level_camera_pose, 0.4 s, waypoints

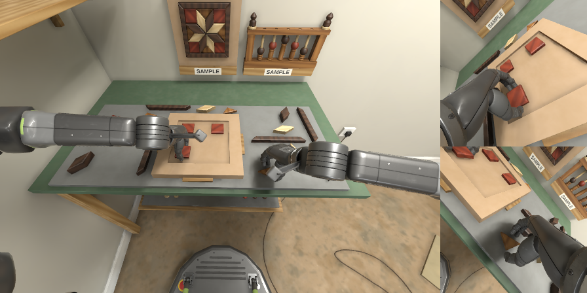R 166 477 279, 0 100 -1, -31 1 95, 46, tips 15 16 124, 24 77 125, 6 77 126, -10 40 66, -21 39 60. L -132 465 354, 0 100 -1, -2 -1 -100, 46, tips 15 -15 124, 23 -76 125, 6 -76 125, -10 -41 61, -21 -40 56. Base. Head 1 47. Camera 516, 0 78 62, 100 0 0
R542619320500600499469501595046t500500500i500500500m500500500r500500500l500500500 L467616338500600499498499400046t500500500i500500500m500500500r500500500l500500500 B500500500 E500500

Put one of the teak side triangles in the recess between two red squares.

R542622320500600500469500595041t500502500i500498500m500498500r500501500 L467617338500600500498500400032t500495499i500503499m500503499r500501500l501501501
